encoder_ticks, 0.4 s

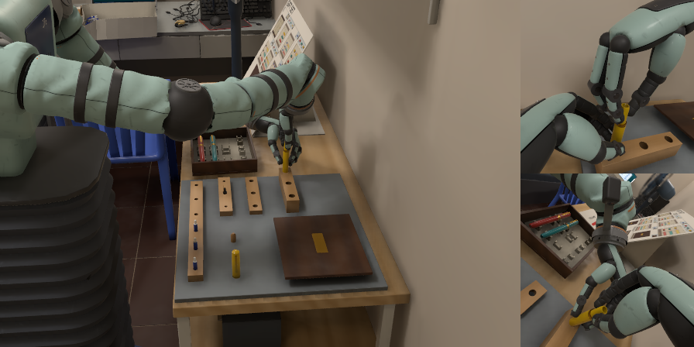R joints 78 21 -66 56 120 -70 -29, 555 42 108, 0 -2 -100, 3 100 -2, 4, tips 12 31 104, 20 48 105, 5 47 105. L joints 27 14 -13 88 66 -58 48, 553 49 66, -1 -82 -57, -100 1 0, 9, tips 13 -28 105, 21 -50 106, 6 -49 107. Torso joints 286. Base. Camera 391 -1082 661, 8 87 -48, 100 -9 0
2940,2292,1302,2685,3414,1249,1721,4,12,31,104,20,48,105,5,47,105,2358,2206,1896,3044,2804,1390,2590,9,13,-28,105,21,-50,106,6,-49,107,286,0,0,2048

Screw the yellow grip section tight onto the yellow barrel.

3012,2385,1105,2961,2940,1440,2630,0,14,40,101,19,42,103,5,44,104,2358,2205,1896,3043,2804,1391,2590,0,14,-38,101,19,-42,103,5,-42,103,286,0,0,2048
